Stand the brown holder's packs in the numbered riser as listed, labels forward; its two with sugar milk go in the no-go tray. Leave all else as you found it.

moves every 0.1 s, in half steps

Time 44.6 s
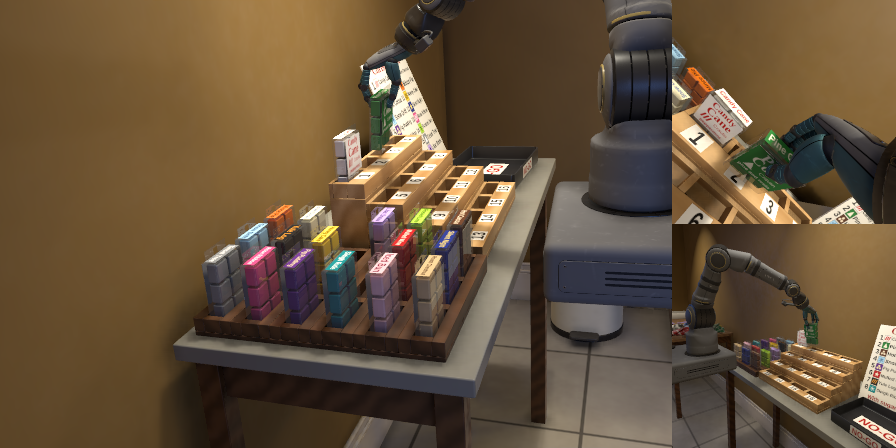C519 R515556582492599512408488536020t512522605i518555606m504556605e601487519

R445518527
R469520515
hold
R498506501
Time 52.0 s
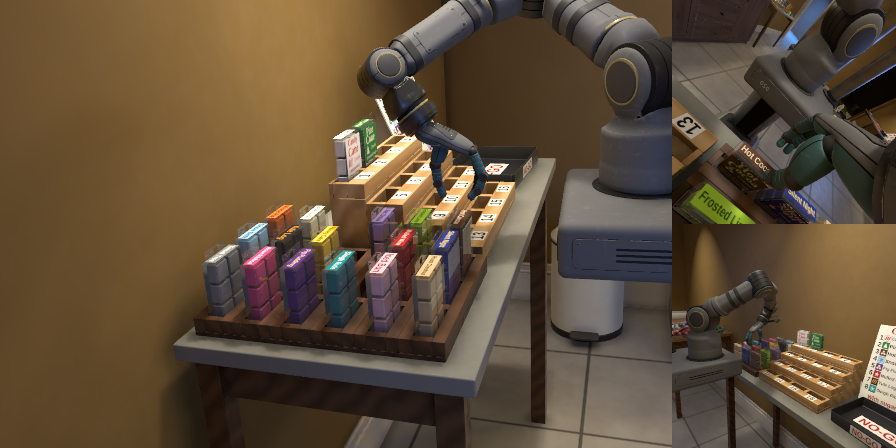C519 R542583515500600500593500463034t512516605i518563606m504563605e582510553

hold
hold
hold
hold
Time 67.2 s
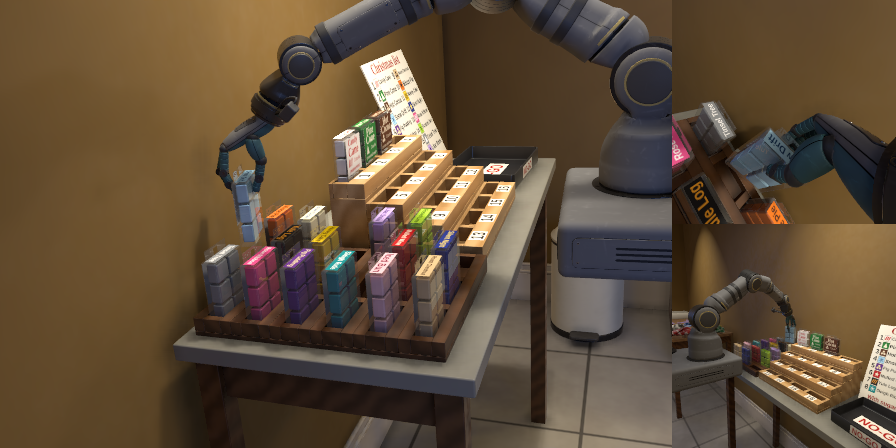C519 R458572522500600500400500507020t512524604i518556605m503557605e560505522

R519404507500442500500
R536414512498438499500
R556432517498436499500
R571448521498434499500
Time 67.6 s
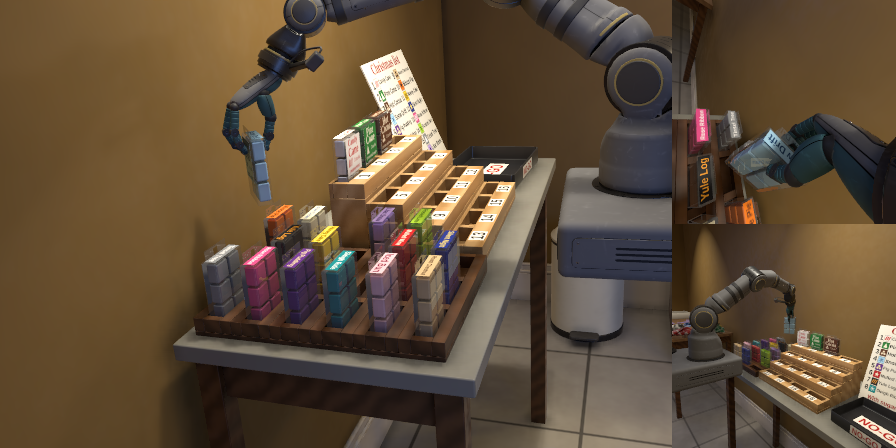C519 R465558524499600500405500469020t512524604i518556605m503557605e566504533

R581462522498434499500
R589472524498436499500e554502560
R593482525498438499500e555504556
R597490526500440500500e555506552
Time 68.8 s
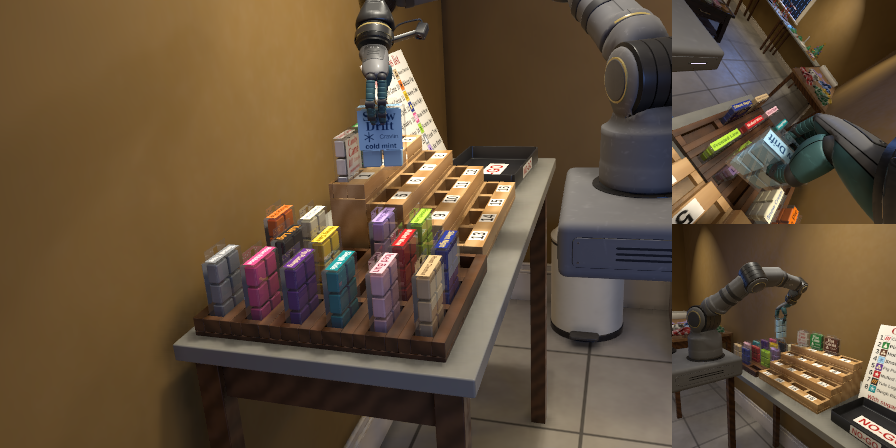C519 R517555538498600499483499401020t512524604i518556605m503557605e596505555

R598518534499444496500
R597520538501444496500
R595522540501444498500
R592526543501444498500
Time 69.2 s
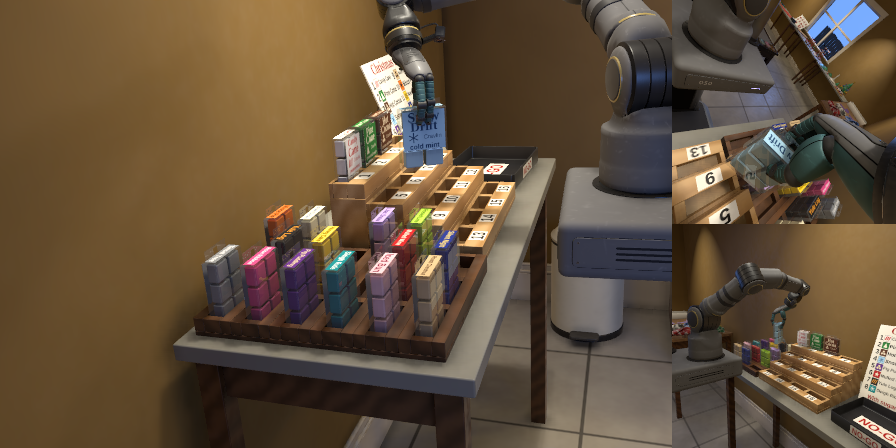C519 R534558545498600499518500402020t512524604i518556605m503557605e603506558

R589528546501444498500
R584530549501442496500e529522516
R581534555501442496500
R573540559501442498500
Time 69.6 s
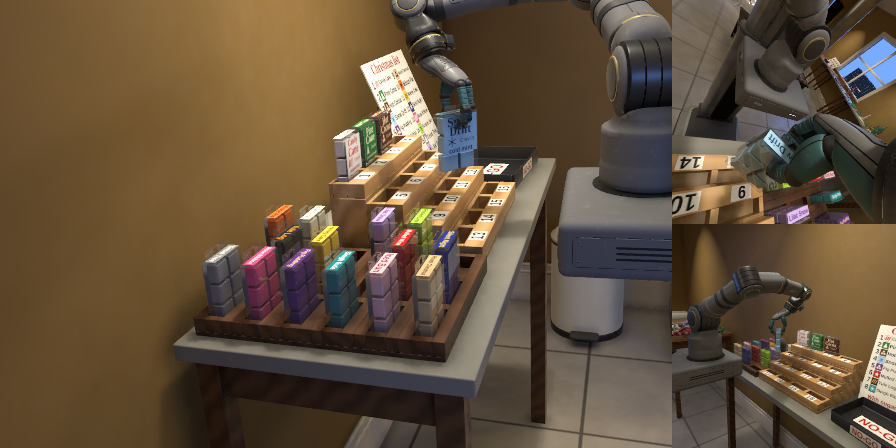C519 R549564555499600499552500414020t512524604i518556605m503557605e609510560

R567546566501444498500e514506502
R561550568501444498500e508504502
R556550571501444496500
R554554570501444498500
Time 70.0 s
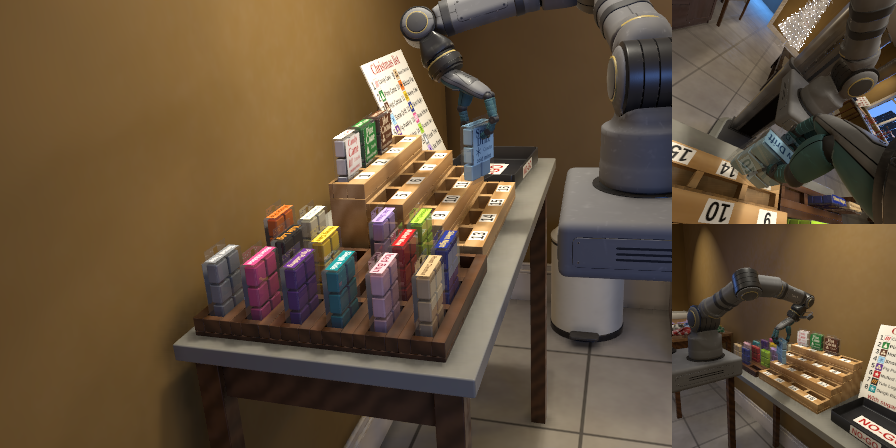C519 R560572567499600499578500437020t512524604i518556605m503557605e612511561

R549558565501448498500
R541560554502454499500
R527558538502464499500
R513556520502478499500
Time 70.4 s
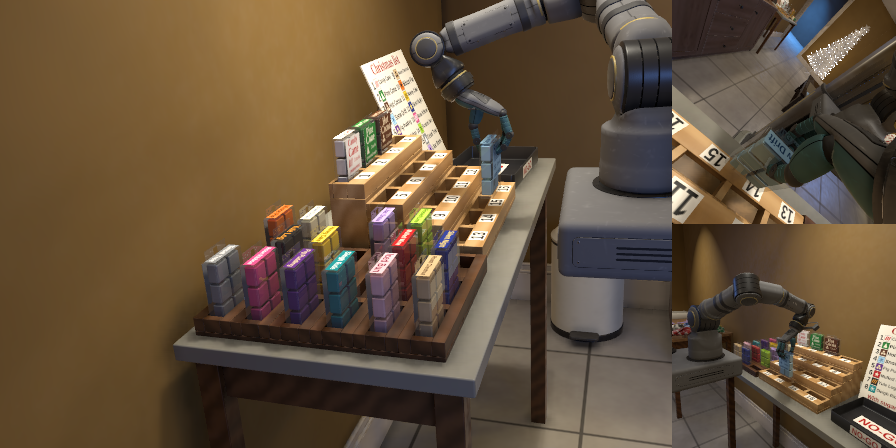C519 R567583576500600499592500460020t512524604i518556605m503557605e614515563

R503544505500488500500
R500524500
hold
hold
hold
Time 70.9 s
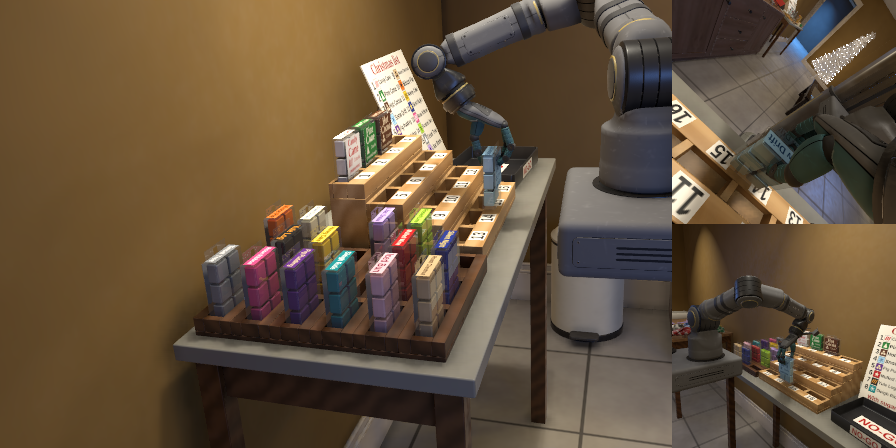C519 R567587576500600499593500463020t512524604i518556605m503557605e613518564

hold
R498500499
R499500498
hold
hold
R498498499
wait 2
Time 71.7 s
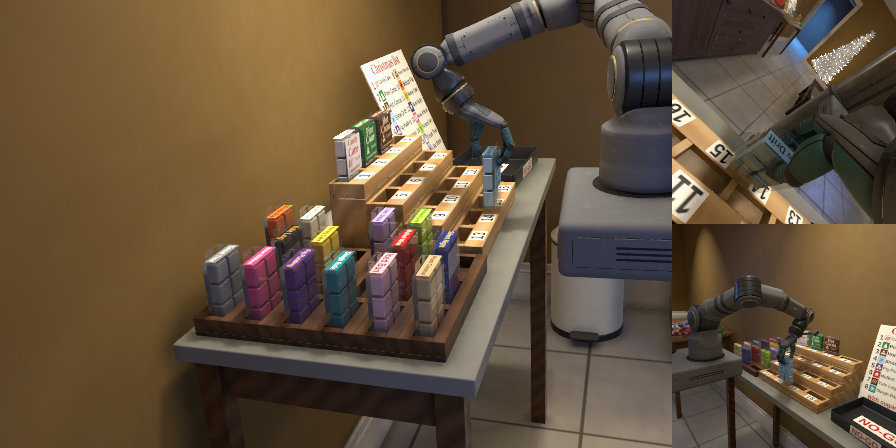C519 R567587576500600499593500463020t512524604i518556605m503557605e613518564

R499506502
R499512504501502498500
R497516503
R497514503499502498500
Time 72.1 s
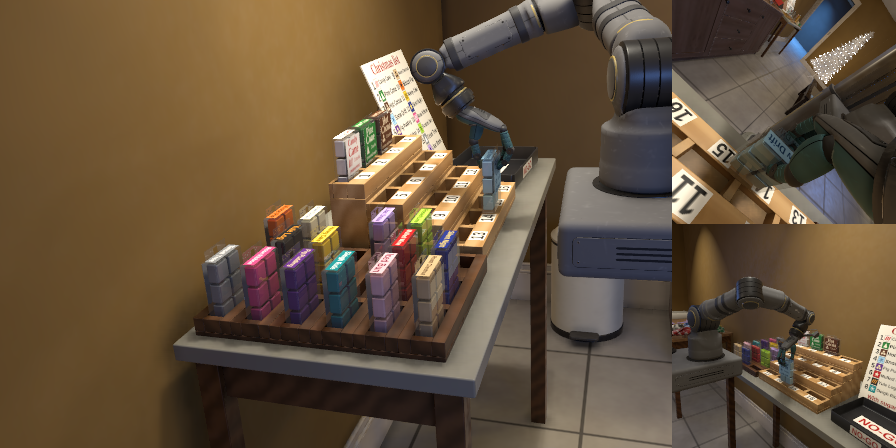C519 R567589577501600499593499462020t512524604i518556605m503557605e613518565

hold
hold
hold
Rt500509497i500494498
Rt500503500i500498500m500499500
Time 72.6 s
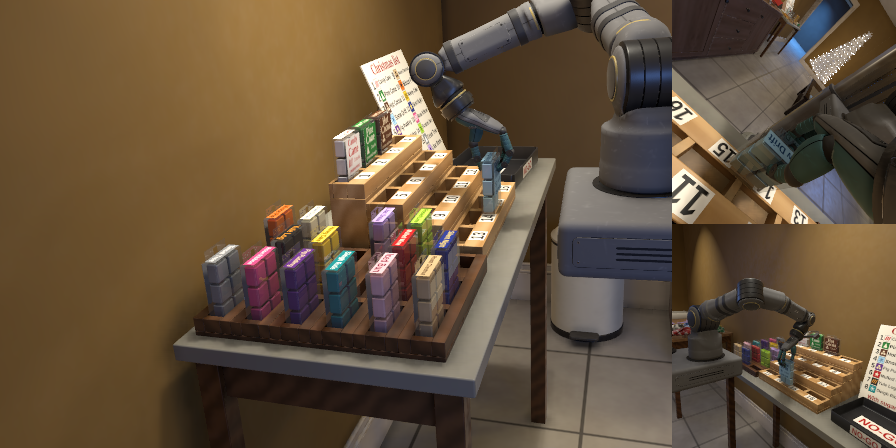C519 R567590577501600498593498462020t512524604i518556605m503557605e612519565

Rt500499500i500501500m500501500
Rt500499500i500502500m500502500
Rt500499500i500502500m500502500
Rt500498500i500502500m500503500
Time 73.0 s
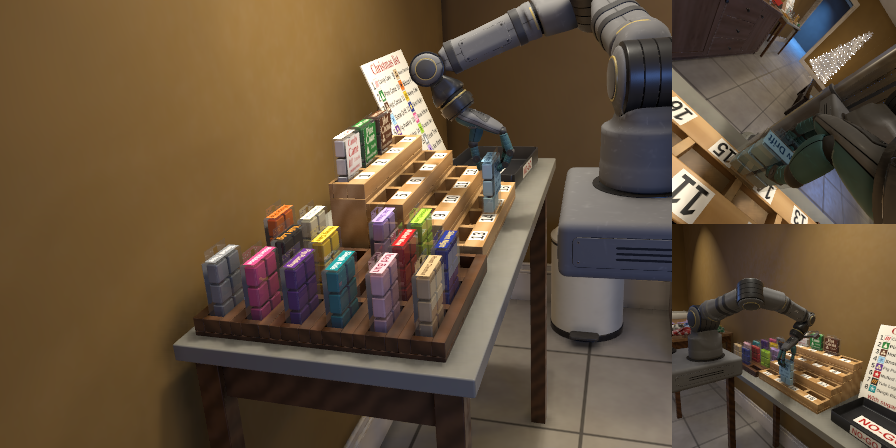C519 R567590577501600498593498462024t512522604i518558606m503559605e612519565

Rt500494500i500505500m500505500
Rt501492500i500506500m500506500
Rm500504500
hold
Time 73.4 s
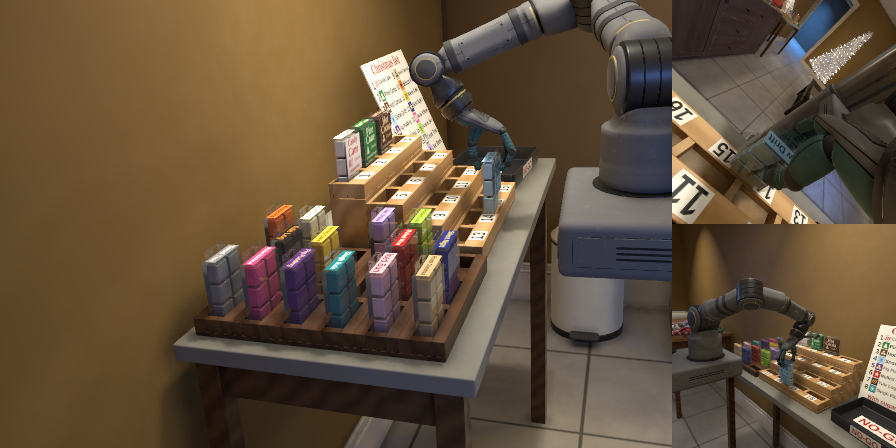C519 R567590577501600498593498462036t513515605i518564606m503565605e612519565

hold
hold
R500496500
R498476501
R498452501500502500500e506482491
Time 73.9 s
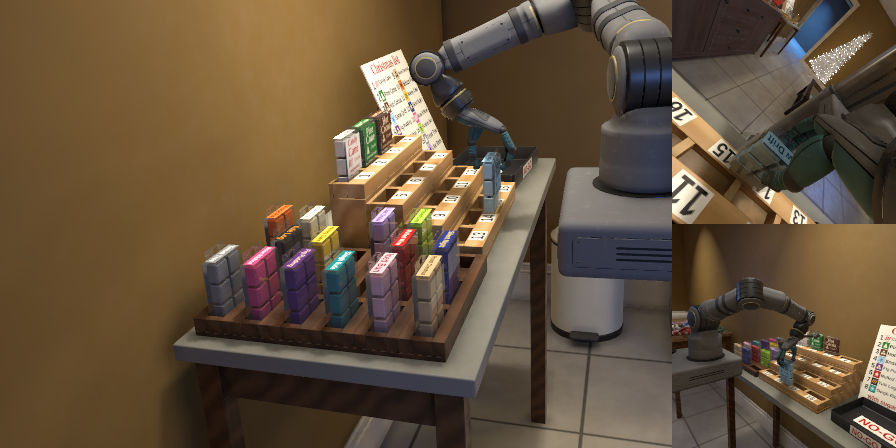C519 R567589577501600498593498462038t513514605i518565606m503565605e612519565

R500434500500512500500e509478490
R500430500500526500500e511478489
R500444500500550500500e511482490
R500462500500570500500e514490493
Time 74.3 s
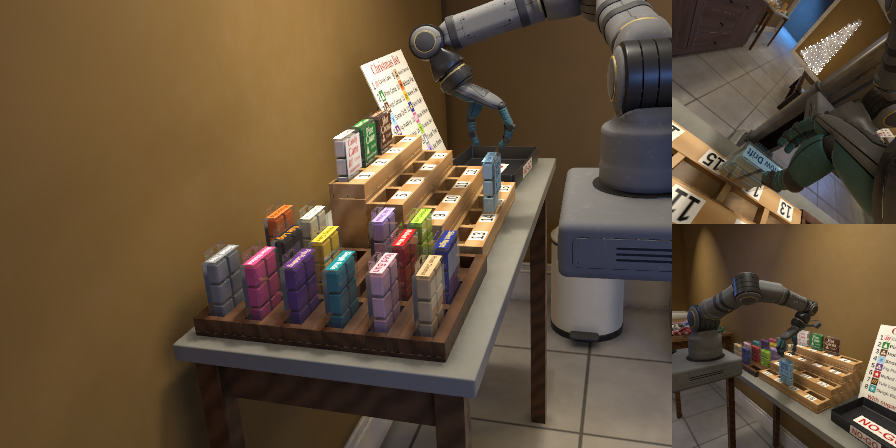C519 R567577577501600498586499449038t513514605i518565606m503565605e614515563

R501478498500586500500e522496495
R499488498500592500500e530498496
R499494498500594500500
R499498498500592500500
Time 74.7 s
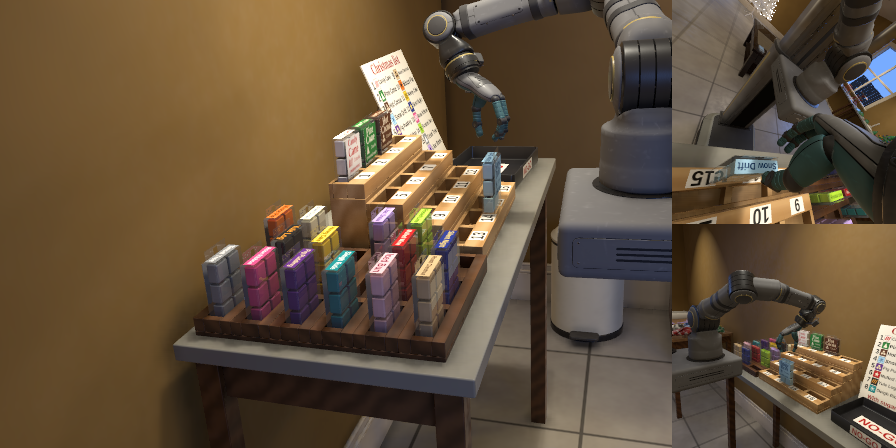C519 R567574576500600499546499411038t513514605i518565606m503565605e619514562

R500498500500592500500
R500498500500594500500
R498500499500594500500
R499500498500594500500
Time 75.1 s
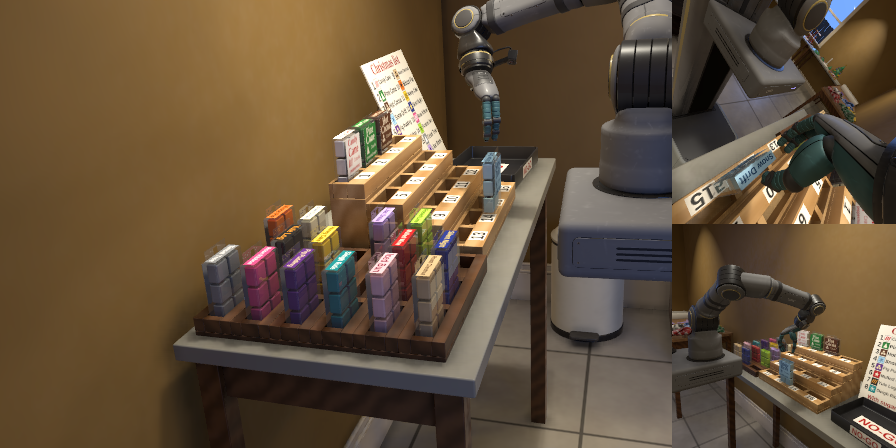C519 R567574576499600499488499401039t513514605i518565606m503565605e628510558

R498500499500592500500e557474457
R498502499500592500500
R498504499500594500500
R500504500500594500500
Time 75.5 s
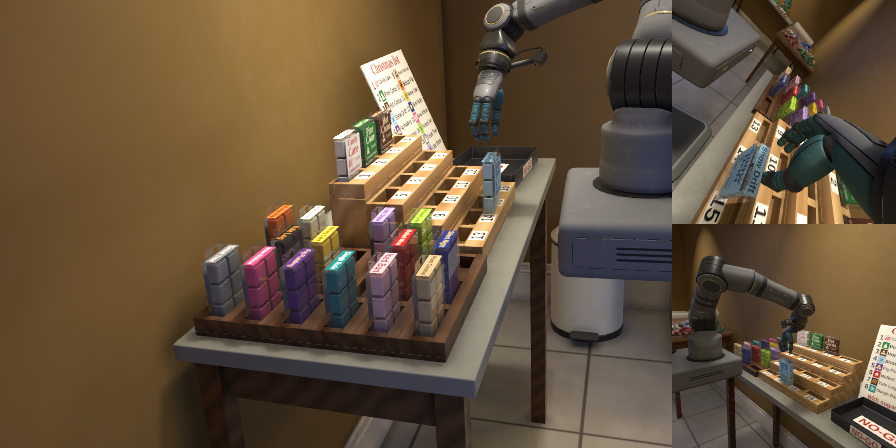C519 R566575576499600500435500424039t513514605i518565606m503565605e637505549

R500504500500594500500
R498504499500592500500
R498504499500592500500
R498504501500592500500
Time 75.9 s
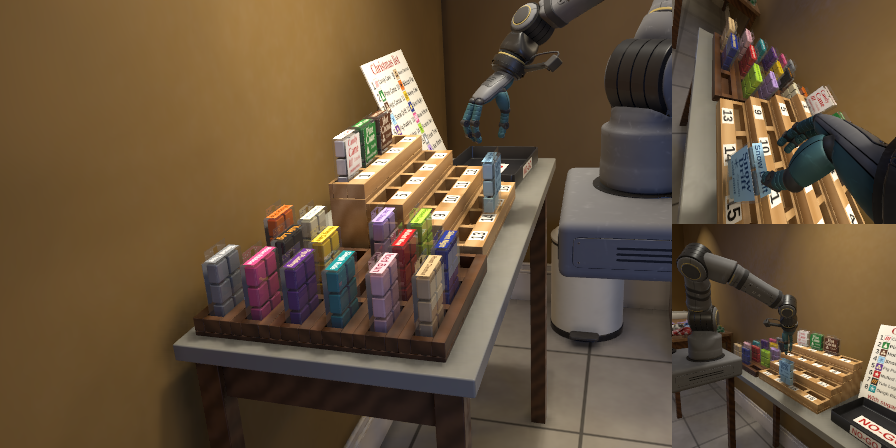C519 R567575576500600500404500473039t513514605i518565606m503565605e641496536

R499506502500590500500
R499506502500582500500
R500504500500568500500
R498502499500550500500
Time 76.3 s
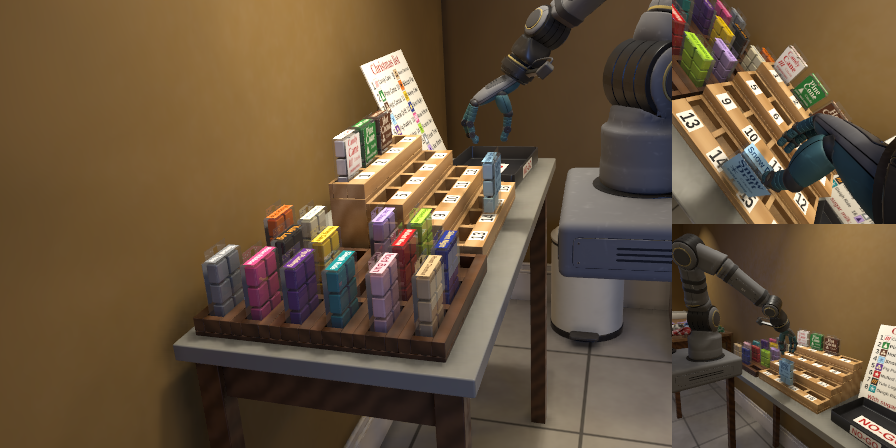C519 R567576576500600500403500525039t513514605i518565606m503565605e636487523

R498502501500528500500
hold
hold
hold
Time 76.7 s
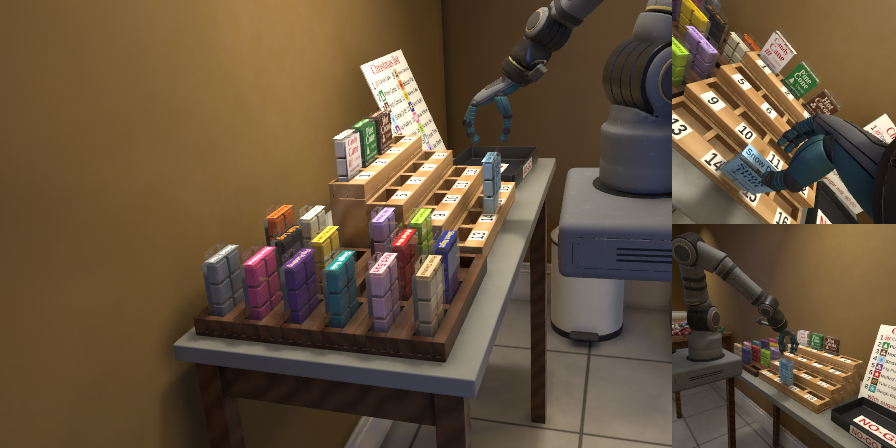C519 R567577576500600500407500537039t513514605i518565606m503565605e634485521

R500518500
R500536500
R498552501
R498556501
